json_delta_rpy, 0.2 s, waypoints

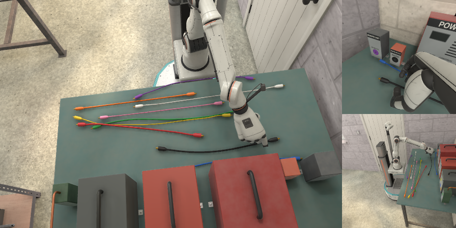R 622 207 885, -5 44 -89, 100 8 -2, 19, tips 24 38 155, 24 95 157, 9 61 105, -14 57 94, -30 56 85. Base. Camera 963 -173 2021, -40 -1 -92, 13 99 -7

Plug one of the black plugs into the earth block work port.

{"arm": {"position": {"x": 8.6, "y": 13.9, "z": -18.9}, "rotation": {"roll": 1.3, "pitch": -0.8, "yaw": -0.5}, "thumb": {"thumb_x": -0.2, "thumb_y": 0.3, "thumb_z": 0.2}, "index": {"index_x": -0.1, "index_y": -0.1, "index_z": 0.0}, "middle": {"middle_x": -0.1, "middle_y": 0.1, "middle_z": -0.4}, "ring": {"ring_x": -0.2, "ring_y": 0.8, "ring_z": -0.3}, "little": {"little_x": 0.4, "little_y": 0.0, "little_z": 0.0}}, "base": {"forward": 0.1, "left": 0.0, "turn_left": 0.0}}
